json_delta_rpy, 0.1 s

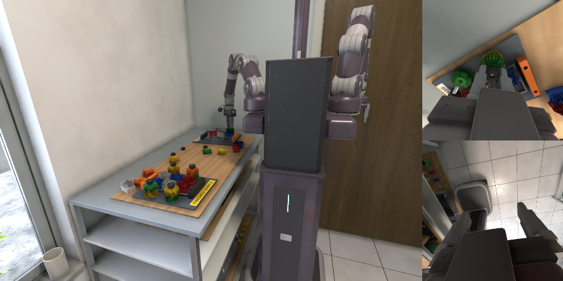R 307 -277 191, 0 0 -100, 0 -100 0, 94. L 433 447 88, 0 0 -100, -65 -76 0, 26. Base. Camera -1042 -30 494, 87 37 -31, 38 -92 -5

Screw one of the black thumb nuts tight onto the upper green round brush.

{"left": {"position": {"x": 0.0, "y": -0.1, "z": 0.0}, "rotation": {"roll": 0.5, "pitch": -0.1, "yaw": -11.2}, "grip": 0.00}}
